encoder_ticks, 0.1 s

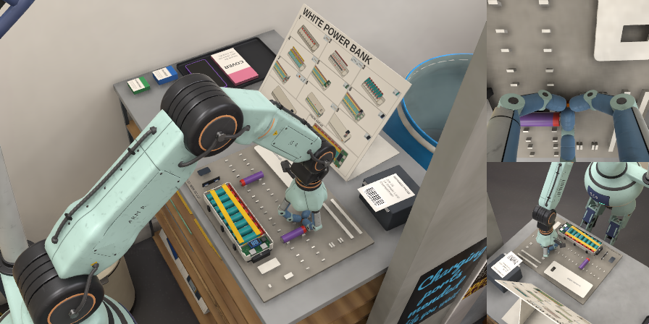R joints -6 38 93 -1 41 35, 522 55 15, 0 0 -100, 88 -48 0, 7, tips 0 -11 132, 9 6 132, -10 6 133. Torso joints 275. Base. Camera 40 -531 1062, 32 59 -74, 88 -48 0
1982,2482,3108,2035,2511,2447,7,0,-11,132,9,6,132,-10,6,133,275,0,0,2048

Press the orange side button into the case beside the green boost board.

1982,2481,3104,2035,2515,2448,8,0,-12,132,11,7,133,-9,5,133,275,0,0,2048
